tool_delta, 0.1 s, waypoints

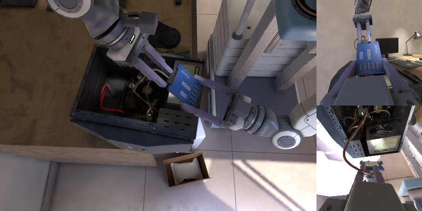R -10 431 226, 53 83 -17, 42 -8 90, 22. L 58 494 211, -91 -16 38, 39 -2 92, 69. Camera 728, -5 94 34, 100 5 0

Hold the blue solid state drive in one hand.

R500500500500501500510 L501500499500500500490
